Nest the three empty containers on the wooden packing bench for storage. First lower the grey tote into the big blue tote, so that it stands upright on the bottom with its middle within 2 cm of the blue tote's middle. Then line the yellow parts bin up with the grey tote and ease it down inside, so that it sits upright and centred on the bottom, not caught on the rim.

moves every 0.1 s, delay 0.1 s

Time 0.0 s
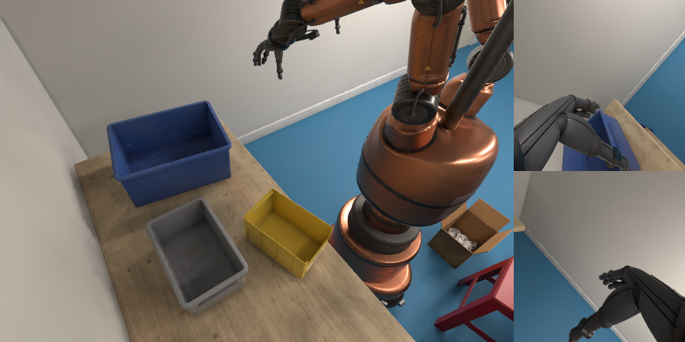C549 R569626547501600500445501583081t513490603i518589604m503590605r489590602e654553507 L510620460501600500555500416081t513510603i518411604m503411605r489410602e584543406

hold
L499500499500499500500
L495504498501496500500
L489509495501492501500
L482516490502486502500
L475522485502480502500
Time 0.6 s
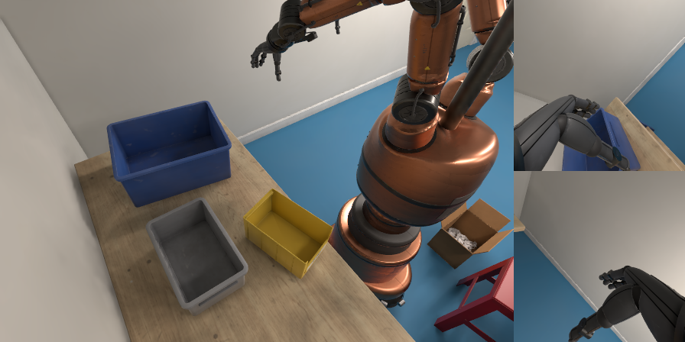C549 R569626547501600500445501583081t513490603i518589604m503590605r489590602e654553507 L507623458500600501562501421081t513510603i518411604m503411605r489410602e582544407

L470527478503476503500
L468531470503472504500
L468533461503468505500
L470534453503466506500
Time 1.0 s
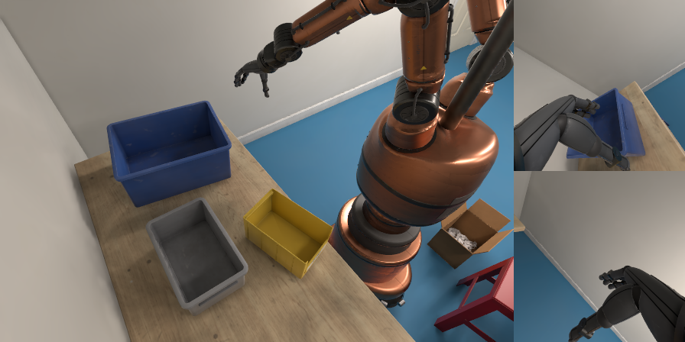C549 R569626547500600500445501583081t513490603i518589604m503590605r489590602e654553507 L494635447494600504587507450081t513510603i518411604m503411605r489410602e574546409

R501499500 L474534445502466508500
L480533440501466509500e478514495
L488529438501468510500e479514492
L495525438499470510500e481514491
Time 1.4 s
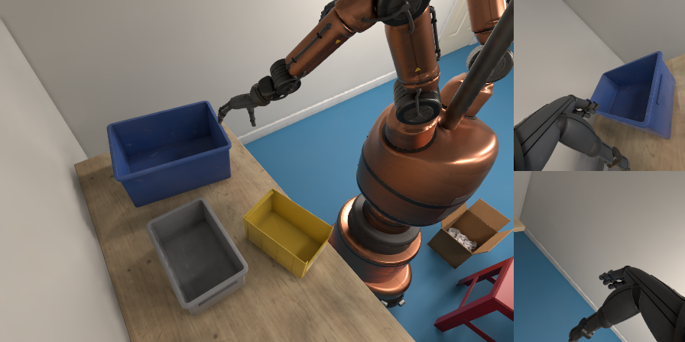C549 R569626547501600500445501583081t513490603i518589604m503590605r489590602e654553507 L484650423481598500598519499081t513510603i518411604m503411605r489410602e565552407

L500520444498474509500
L504516450498478508500
L506512459498482507500
L506507470498487506500e492508493
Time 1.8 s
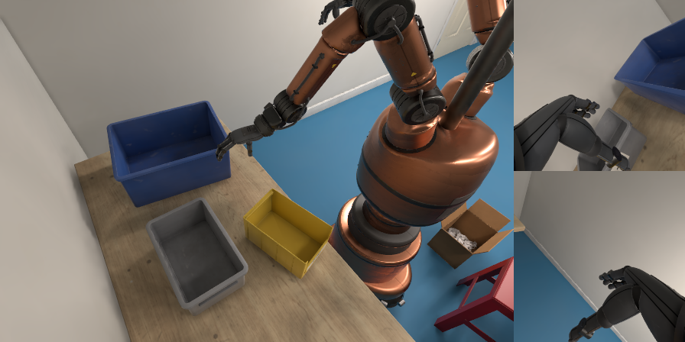C549 R569626547501600500445501583081t513490603i518589604m503590605r489590602e654553507 L484658399470595489589531534081t513510603i518411604m503411605r489410602e559557404

L505504483498492503500
L502501493
L500500499
hold
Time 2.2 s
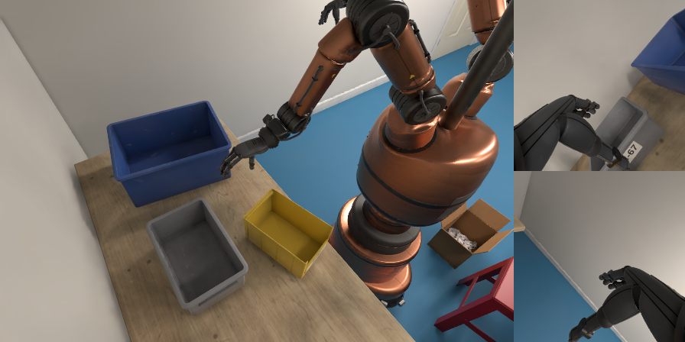C549 R569626547500600500445501583081t513490603i518589604m503590605r489590602e654553507 L486660392468594484584535542081t513510603i518411604m503411605r489410602e558558403

hold
L497502493t500497501i500503501m500504500r500504500
L494505484t500489501i500512501m500512500r500512500
L491508475t500488501m500512500r500512500
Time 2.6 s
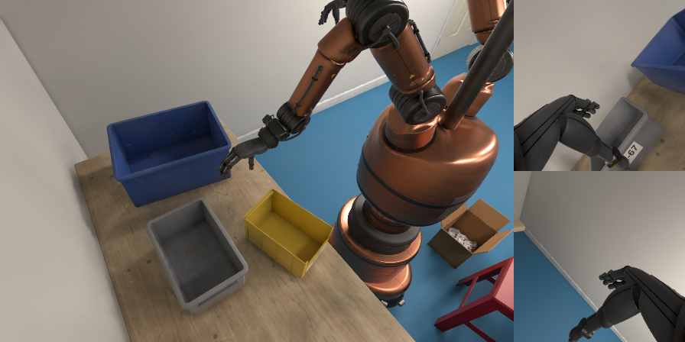C549 R569626547500600500445501583081t513490603i518589604m503590605r489590602e654553507 L485660391468593484584536542081t513509604i518413605m503413605r490413602e557559402

L488511469t500488500i500511500m500512500r500512500
L486517464t500495500i500501500m500501500r500506500
L485522462t500486500i500508500m500505500r500506500
L486526463t500496500i500504500m500505500
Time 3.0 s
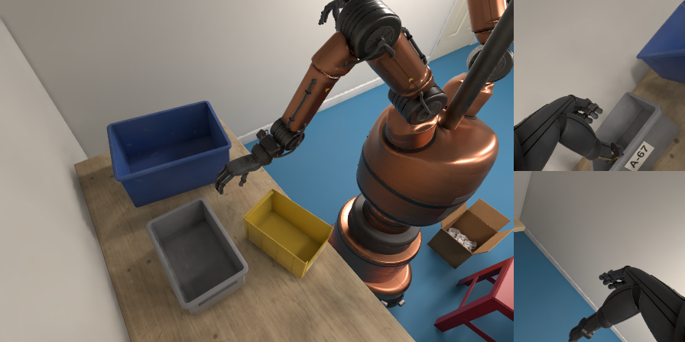C549 R569626547500600500445501583081t513490603i518589604m503590605r489590602e654553507 L479668375469594484584535542056t513494605i518426606m503424605r490427602e551566396

L487530467m500505500
L491531476t501488498i500507499m500505499
L494530485t500501500i500501500m500501500
L497524493i500499500
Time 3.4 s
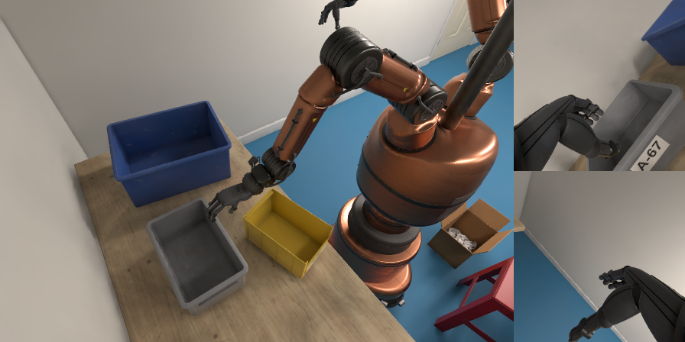C549 R569626547500600500445501583081t513490603i518589604m503590605r489590602e654553507 L475680364469594484584535542041t513485604i518432605m503431605r490429602e545579390

L499517497e495515492
L500508499m500499500
L501502500
hold
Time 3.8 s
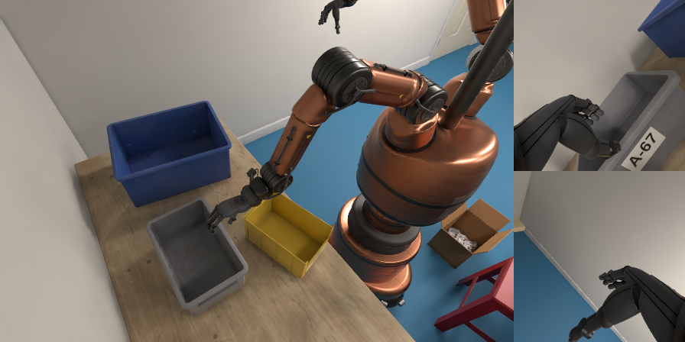C549 R569626547501600500445501583081t513490603i518589604m503590605r489590602e654553507 L475686362468594484584535542049t513491605i518430605m503430605r490429602e543583388

hold
hold
hold
L500511500t500496500i500505500m500505500r500505500
L500523500500501500500
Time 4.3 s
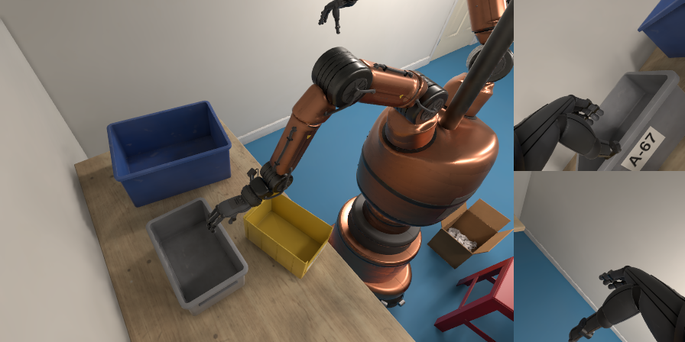C549 R569626547500600500445501583081t513490603i518589604m503590605r489590602e654553507 L475687363468594484584535542048t513491605i518431605m503430605r490430602e543584387

L499531500t500496500i500505500m500505500r500505500
L499532499t500496500i500505500m500505500r500505500
L499527499t500496500i500505500m500505500r500505500
L498518498t500496500i500505500m500505500r500505500
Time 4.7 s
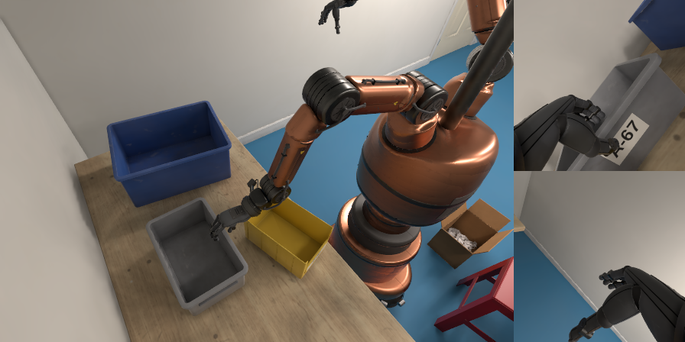C549 R569626547501600500445501583081t513490603i518589604m503590605r489590602e654553507 L474700362468594485584535541036t513486605i518438605m504437605r490437602e539596386

L499509499t500495500i500505500m500505500r500505500
Lt500495500i500506500m500505500r500505500
Lt500495500i500506500m500505500r500505500
Lt500495500i500506500m500505500r500505500
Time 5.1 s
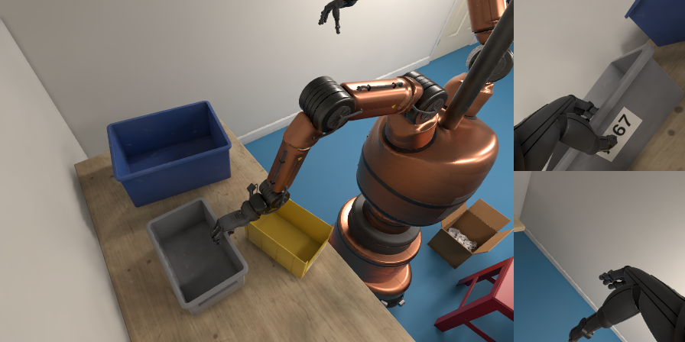C549 R569626547501600500445501583081t513490603i518589604m503590605r489590602e654553507 L474703362468594484584535541024t513480605i518445606m504443605r490443602e538598385

Lt500494500i500506500m500505500r500505500
Lt500495500i500506500m500505500r500505500
Lt500494500i500506500m500505500r500505500
Lt500494500i500506500m500505500r500505500
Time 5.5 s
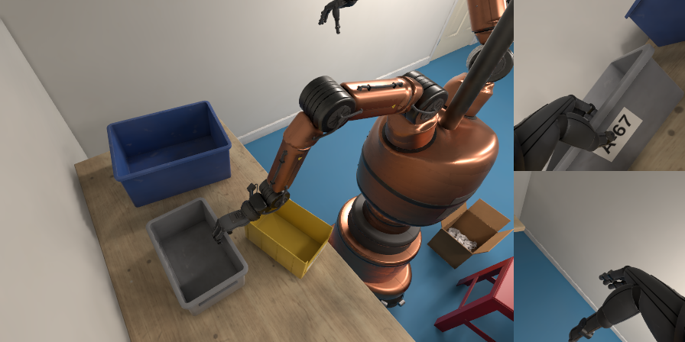C549 R569626547501600500445501583081t513490603i518589604m503590605r489590602e654553507 L474703362468594484584535541011t513474605i518452606m504449605r490449602e538598385

Lt500494500i500506500m500505500r500505500
Lt500494500i500505500m500505500r500505500
L500500500i500502499m500505500r500506500
Lt500489496i499509497m500502499r500507500
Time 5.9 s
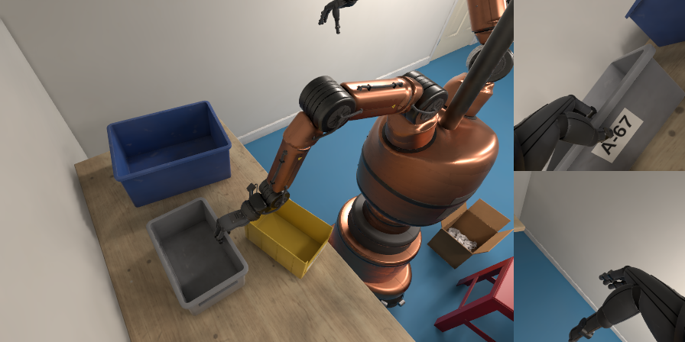C549 R569626547501600500445501583081t513490603i518589604m503590605r489590602e654553507 L474703362468594485584535541002t513470606i518455606m504456606r490456603e538598385

Lt503472486i498518492m500506496
Lt506460473i497527485m501510493r501508497
Lt507458469i497528483m501510493r502508496
Lr502509495
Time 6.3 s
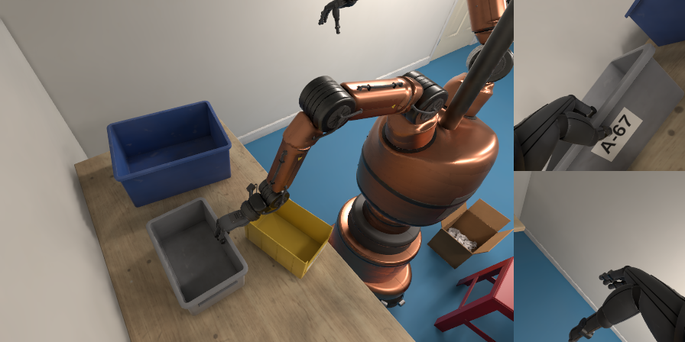C549 R569626547501600500445501583081t513490603i518589604m503590605r489590602e654553507 L474703362469594485584534542000t514467604i518457606m505457604r489459603e538598385

hold
Lm502509495
hold
hold
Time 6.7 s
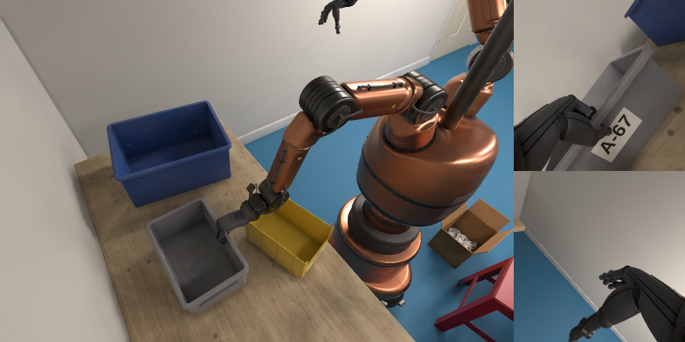C549 R569626547501600500445501583081t513490603i518589604m503590605r489590602e654553507 L474703362469594485584534541000t514467604i518457605m502458604r488460602e538598385

hold
L501498499
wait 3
L500494501499497502500
L498489502499495502500
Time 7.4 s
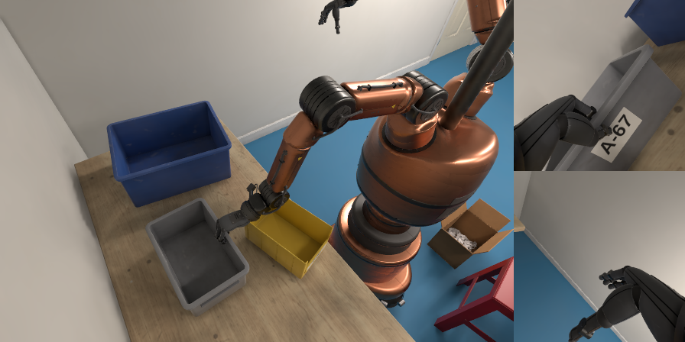C549 R569626547501600500445501583081t513490603i518589604m503590605r489590602e654553507 L474703362469594485584534542000t514467604i518457605m502458604r489460602e538598386

L494485504498492503500
L491484506498489503500
L486485510498486502500
L482486512498484502500t505459470m502507496
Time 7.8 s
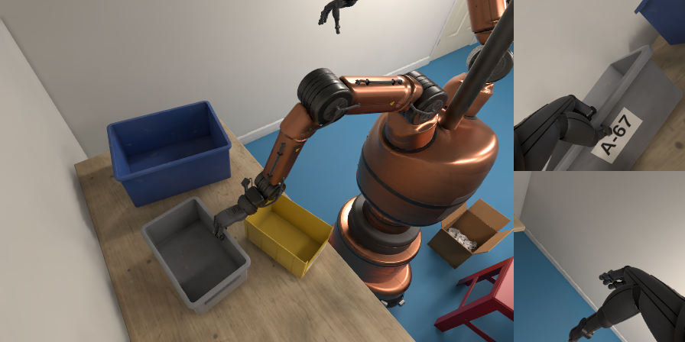C549 R569626547501600500445501583081t513490603i518589604m503590605r489590602e654553507 L471698364470593480577536553000t514467604i518457605m502459603r489461602e536595393

L479490514499482502500
L479493514499481502500
L479496514498482502500e490518521
L479496513498483501500
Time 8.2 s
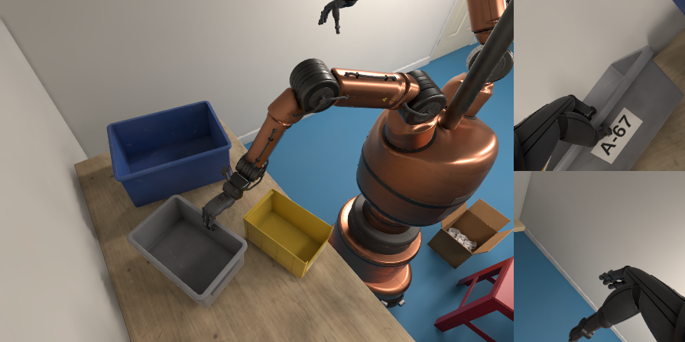C549 R569626547501600500445501583081t513490603i518589604m503590605r489590602e654553507 L460695370477593471558537572000t513467604i518457605m502459604r489461602e531599404

L482497512499484501500
L484497512499487501500
L488498509498491501500
L491497507498494501500
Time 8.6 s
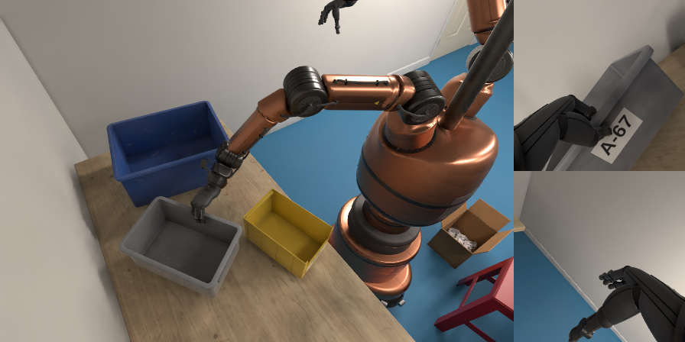C549 R569626547501600500445501583081t513490603i518589604m503590605r489590602e654553507 L454695374483593468544537582000t513468604i518457605m502459604r489461602e529608409

L496497504
L499497501498499502500
hold
L501497500498500501500
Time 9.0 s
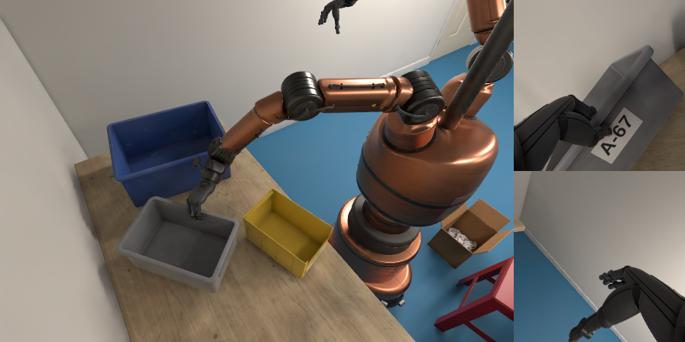C549 R569626547501600500445501583081t513490603i518589604m503590605r489590602e654553507 L452695375483593466540538584000t513468604i518457605m502459604r489461602e528610410

L501498500
L500503500499501500500
L500508499500502500500
L501511499500502499500t505459471r503508495
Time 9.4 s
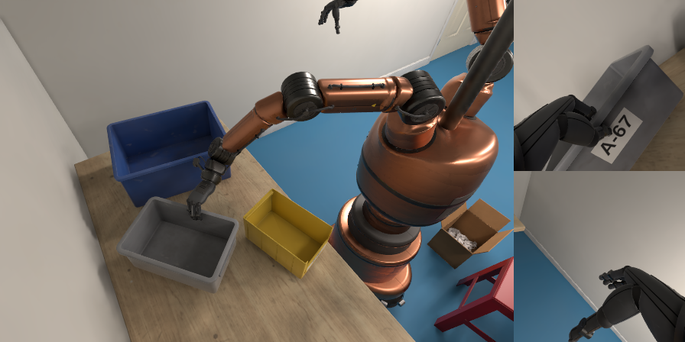C549 R569626547501600500445501583081t513490603i518589604m503590605r489590602e654553507 L452697375483593467541537583000t513468604i518457605m502459604r489461602e528611409

L500511499501501499500
L500509500
L501507500500500500500
L501504500500500500500
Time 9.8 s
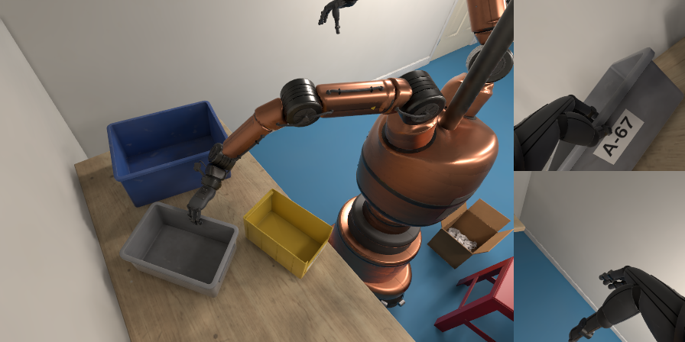C549 R569626547501600500445501583081t513490603i518589604m503590605r489590602e654553507 L452702374484594469543534584000t514466604i518457606m502458604r491460602e528615409

hold
Lt503461472i497528483
hold
L501500500501500500500t501468481i498522488m502507496r500506496
L501501500t500488496i499508497m501502499r500502499
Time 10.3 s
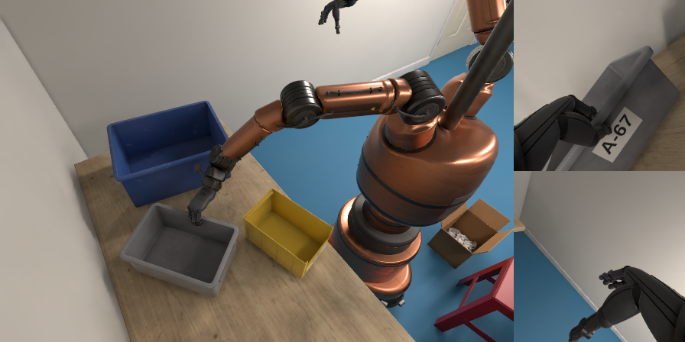C549 R569626547501600500445501583081t513490603i518589604m503590605r489590602e654553507 L452703374484594470543534584000t514466603i518456606m502458604r491460602e528615408

Lt500501500i500499500m500499500r500499500
Lt500503500i500497500m499497500r500497500
L501500501t500505499i500496499m499495499r500495500
L501497502t499517500i500483499m498483500r500481500
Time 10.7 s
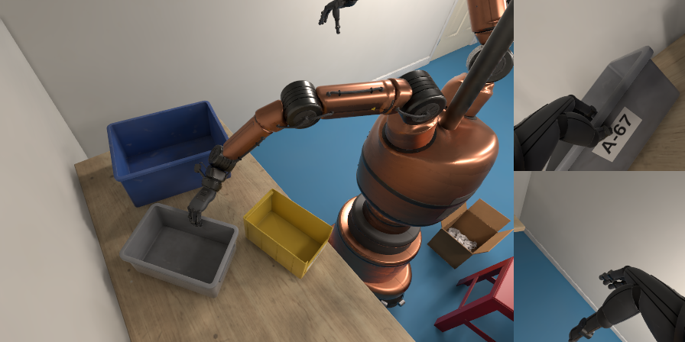C549 R569626547501600500445501583081t513490603i518589604m503590605r489590602e654553507 L452703374485594471543533584002t514468604i517453606m501455604r491457602e528615408

L501492501t499524501i500472498m500478501r500473500
L501486501t499519501i500479499m502480501r500481500
L500481501i500490500m502489500r500487499
L500476501t499503500i500499501
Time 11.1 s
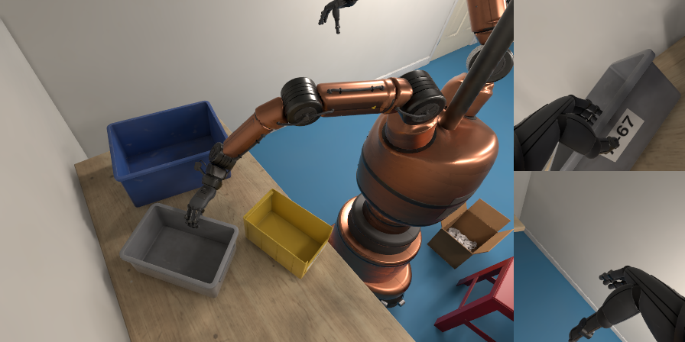C549 R569626547501600500445501583081t513490603i518589604m503590605r489590602e654553507 L452699375484594471543533584047t513490605i518429604m502432605r490433603e528610408

L501473500m501498500
L501472500i500501500
L500474500
L500484500
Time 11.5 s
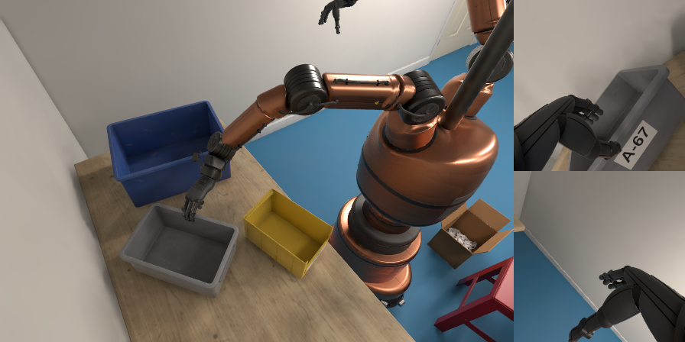C549 R569626547501600500445501583081t513490603i518589604m503590605r489590602e654553507 L452687375484594471543533584050t513492605i517429605m503429605r490429602e530601408

hold
hold
hold
hold
L503499497500503500500
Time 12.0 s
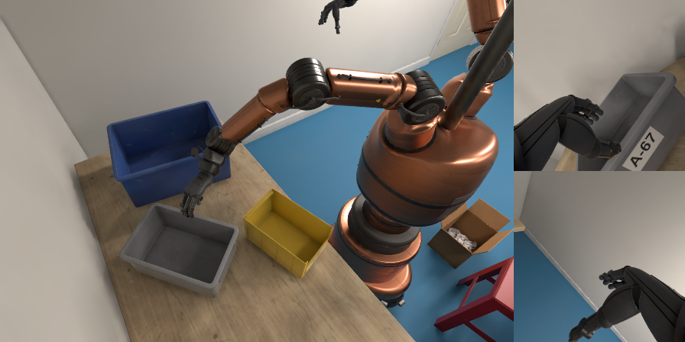C549 R569626547501600500445501583081t513490603i518589604m503590605r489590602e654553507 L452685375484594471543533584050t513492605i517429605m503429605r490429602e530600408

L505499493500507500500
L507499490499511500500
L509499488499514501500
L511500486500516500500
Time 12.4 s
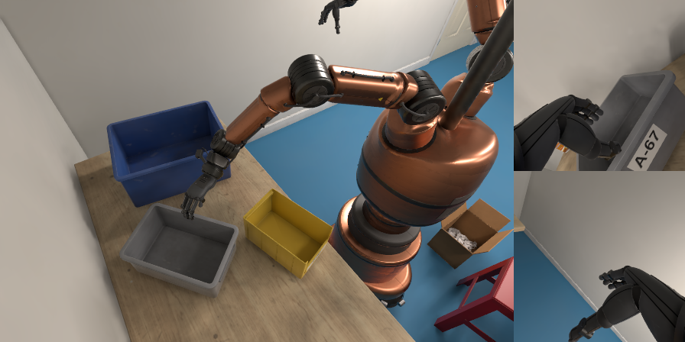C549 R569626547501600500445501583081t513490603i518589604m503590605r489590602e654553507 L454685372481594472553534578050t513492605i517429605m503429605r490429602e532594405

L511500486500517500500
L511500486499518500500
L510501487500519500500
L510501487500519500500
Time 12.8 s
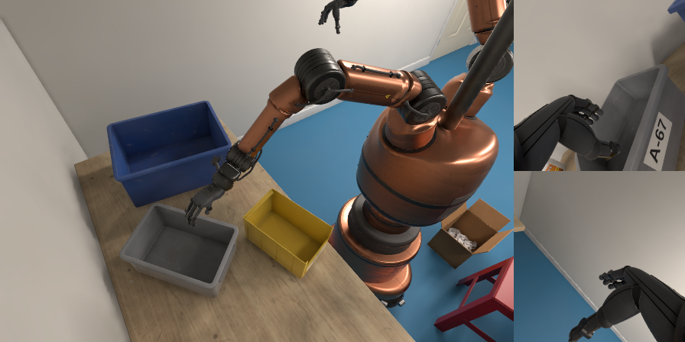C549 R569626547501600500445501583081t513490603i518589604m503590605r489590602e654553507 L459685367474594477571534561050t513492605i517429605m503429605r490429602e537589397

L510500487500518501500
L510500488500519501500
L509500488499519500500
L509500488499519500500
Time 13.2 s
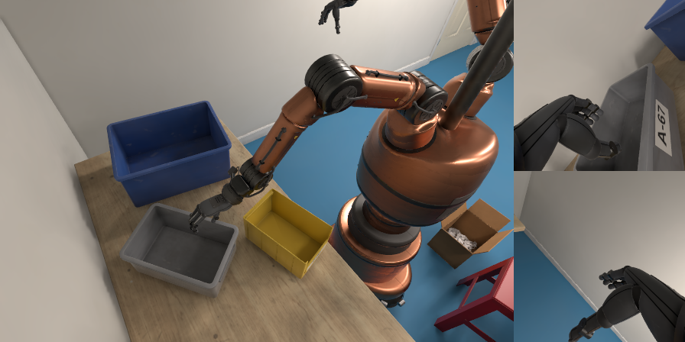C549 R569626547501600500445501583081t513490603i518589604m503590605r489590602e654553507 L463685362468594486585535540050t513492605i517429605m503429605r490429602e543588384

L509500488500519501500
L509500488500519501500
L509500488500519500500e524511463
L509500488500519500500e527514462
